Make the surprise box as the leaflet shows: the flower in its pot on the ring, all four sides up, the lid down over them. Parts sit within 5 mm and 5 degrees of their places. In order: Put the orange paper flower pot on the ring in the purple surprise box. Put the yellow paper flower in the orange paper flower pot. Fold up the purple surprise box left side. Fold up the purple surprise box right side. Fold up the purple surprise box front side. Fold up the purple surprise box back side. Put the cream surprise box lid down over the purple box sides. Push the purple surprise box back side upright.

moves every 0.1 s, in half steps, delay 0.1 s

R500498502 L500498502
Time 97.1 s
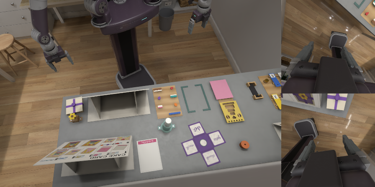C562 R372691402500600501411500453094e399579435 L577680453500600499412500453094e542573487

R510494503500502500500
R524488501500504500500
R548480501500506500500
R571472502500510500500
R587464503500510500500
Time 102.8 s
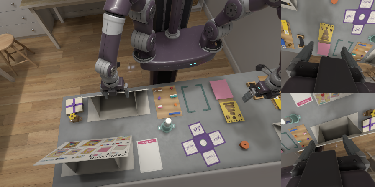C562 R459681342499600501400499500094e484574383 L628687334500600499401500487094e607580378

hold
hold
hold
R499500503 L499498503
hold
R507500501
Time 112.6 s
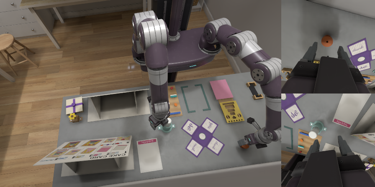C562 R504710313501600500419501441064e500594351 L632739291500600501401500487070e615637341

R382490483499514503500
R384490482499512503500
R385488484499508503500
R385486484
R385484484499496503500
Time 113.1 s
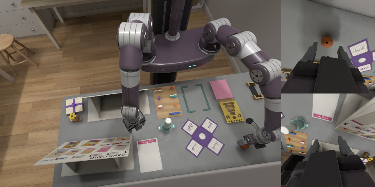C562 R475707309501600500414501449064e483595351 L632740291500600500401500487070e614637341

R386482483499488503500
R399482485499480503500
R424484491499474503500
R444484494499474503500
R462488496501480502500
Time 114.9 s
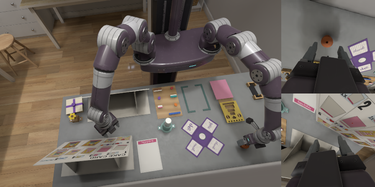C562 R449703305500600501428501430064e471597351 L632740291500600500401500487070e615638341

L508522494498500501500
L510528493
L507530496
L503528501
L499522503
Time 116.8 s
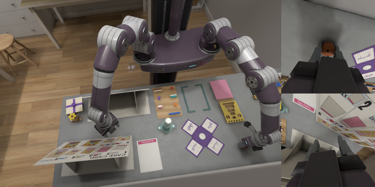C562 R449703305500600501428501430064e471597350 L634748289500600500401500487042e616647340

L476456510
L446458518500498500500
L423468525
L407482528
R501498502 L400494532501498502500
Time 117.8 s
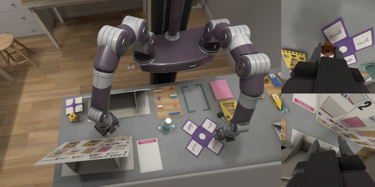C562 R449703305500600501428501430064e471597350 L593740301501600500401501485042e591625340

L413508527
L429514524500504500500
L459522516
L484526508
L496518502499500503500
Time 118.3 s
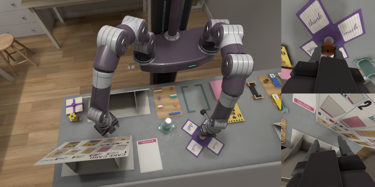C562 R449703305501600501428501430064e471597350 L578744306501600500401501487042e581627341

hold
hold
hold
L503500501
L503502496
L504504494
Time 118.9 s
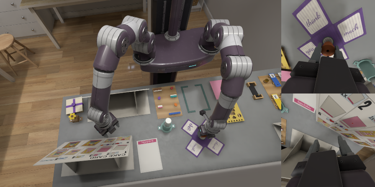C562 R449703305501600501428501430064e471597350 L577746306500600500401500487042e581629340

L505506493
L504508496
L502506499
L501506502
L502506504
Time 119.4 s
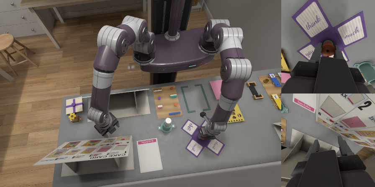C562 R449703305500600501428501430064e471597350 L578748304500600500401500487042e581631339

L501506502
L501506502
L501504502
L501498502
hold
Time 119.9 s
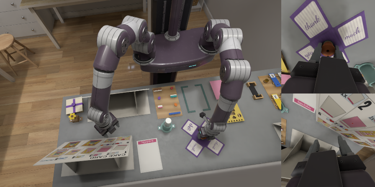C562 R449703305500600501428501430064e471597350 L578749304500600500401500487042e581632339

hold
hold
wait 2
L502498504500500500524
hold
hold
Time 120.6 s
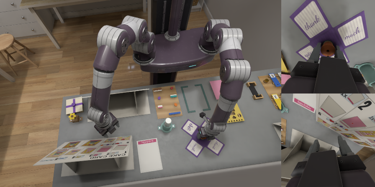C562 R449703305500600501428501430064e471597350 L578749304500600500401500487066e581632339

hold
L503498501
R492494506500502500500 L503486501
R477492512500506500500 L502468504
R453494517500514500500 L511452517500492500500
R430498526500520500500 L523444538500484500500
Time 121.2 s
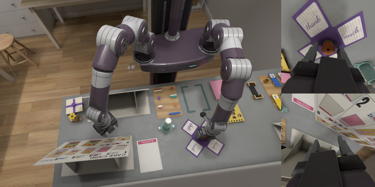C562 R446702306501600501426501433064e468597352 L578745304500600500401500487066e582626341

R413504532500524500500 L537456560501474497500
R403506535498526501500 L548476574503466496460
R401510534499526503500 L552490582503462496460
R400510536501526502500 L551492580503460496460
R400514536501524502500 L549490576503460496474
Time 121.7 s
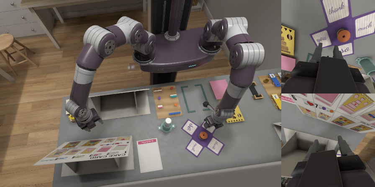C562 R422704314501600500413501450064e454603355 L589737321502600501408502461026e589615347

R399516539501524502500 L548488574503460496500
R403522544499524503500 L546486571503460496500
R407524546499522503500 L544486565503462496500
R410532549499522503500 L538486559503464496500
R416540551499520503500 L534488550503468496500
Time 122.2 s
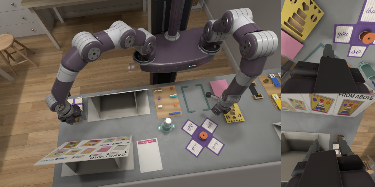C562 R397710324501600500405501470064e439614360 L600734339504600504427505432000e597609353

R425550555501520502500 L527490540502474499500
R432558556501518502500 L519492529502482499500
R444560550499516503500 L511494517502490499500
R457560539499512503500 L506498508
R474552524
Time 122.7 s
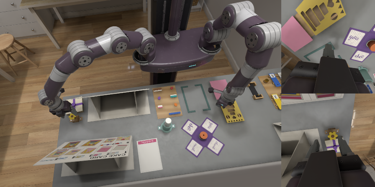C562 R378726338501600500401501486064e428629365 L605732346504600505440507420000e600607357

R490544512 L503500501
R500524504
R504510503501502502500
R501498502
hold
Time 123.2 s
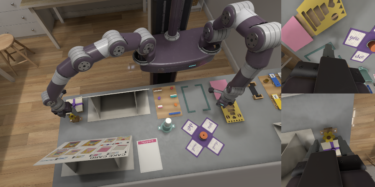C562 R377732339501600501401501488064e427635365 L605733346504600506440507420000e600608357

hold
hold
R501506502498500501500
R500514504
R499524507498502501500
R498528505
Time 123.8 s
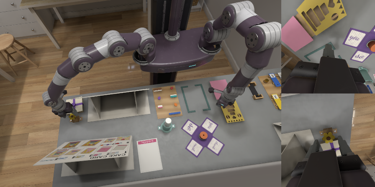C562 R376735340500600500401500488064e426637366 L605732346504600506440507420000e600608357

R500528504
R502526504
R501520502
R501514502
hold
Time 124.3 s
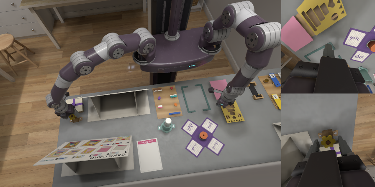C562 R376742340500600499401500489064e425642365 L605732346504600506440507420000e600608357

R502500504
hold
R504498503501500502475
hold
hold
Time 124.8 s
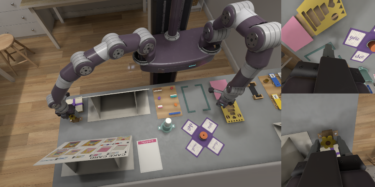C562 R376742340499600500401499489044e425642365 L605732346504600506440507420000e600608357

hold
hold
R501496502500500500495
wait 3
R501476502
R501452502
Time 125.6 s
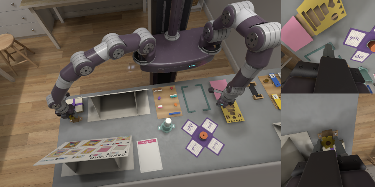C562 R376742340499600500401499489042e426641365 L605732346504600506440507420000e600608357

R503420501
R505396502
R513380498499502498500
R521374496
R535376489501502497500
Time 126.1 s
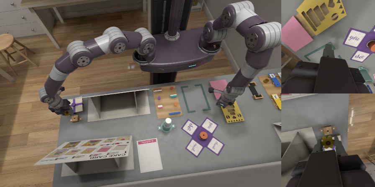C562 R377718339499600499401498490042e430620367 L605732346504600506440507420000e600608357

R552386483501502497500
R580420472501504497500
R602452463501506497500
R617482457
R621500456499504498500
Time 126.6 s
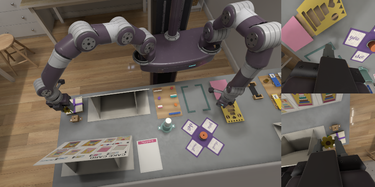C562 R395698332499600500400498493042e445601365 L605732346504600506440507420000e600608357

R623510455
R623510455
R624508457
R623508455501498497500
R623510455501496497500
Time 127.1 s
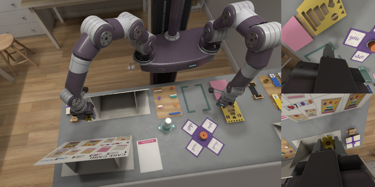C562 R426700320498600499400498495042e461595359 L605732346504600506440507420000e600608357

R623510455498496496500
R624510458498496496500
R625510460499496498500
R627510464499496498500
R627510468
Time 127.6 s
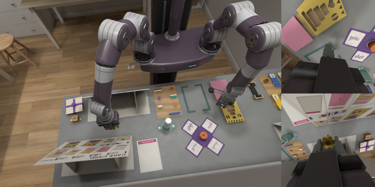C562 R457703308498600499400498491042e477595352 L605732346504600506440507420000e600607357

R628510474
R630512478
R630512482
R630512487500502496500
R629510494500504496500
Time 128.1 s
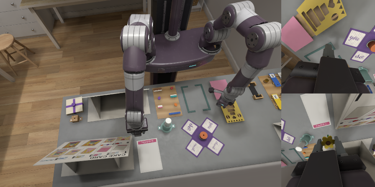C562 R489706302499600499400499491042e494597348 L605732346504600506440507420000e600607357

R631512498501506497500
R631512502499506498500
R632512506499506498500
R631510508499508498500
R630510509501510497500
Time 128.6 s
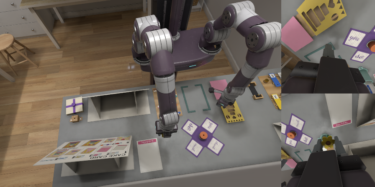C562 R522710301499600499400499496042e513601346 L606732346504600506440507420000e600607357

R629512508500512496500
R630512509500512496500
R630512509501514497500
R630514509499516498500
R625526509499516498500
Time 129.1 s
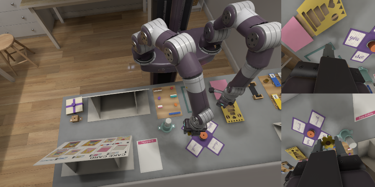C562 R555713303499600500400499508042e531610347 L606733346504600506440507420000e600607357

R616542509499516498500
R586562506501512497500
R554574505500508496500
R524568504498504496500
R508550503
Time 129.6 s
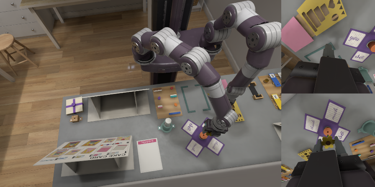C562 R578727304499600500402499519042e543628346 L606733346504600506440507420000e600607357

R501526502
hold
R499500503
hold
hold
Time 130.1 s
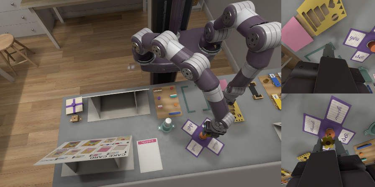C562 R579732304500600499402500519042e544631345 L606733346504600506440507420000e600607357

hold
R496498502
R496498500
hold
R496496502
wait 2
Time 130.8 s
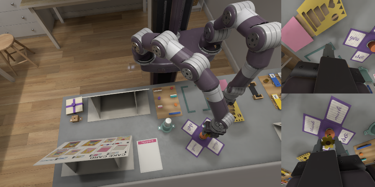C562 R578732304500600499402500519042e544630345 L606733346504600506440507420000e600607357

R497500504
R494502505
R490504507
R488504508501500502500
R492506506
R496508504
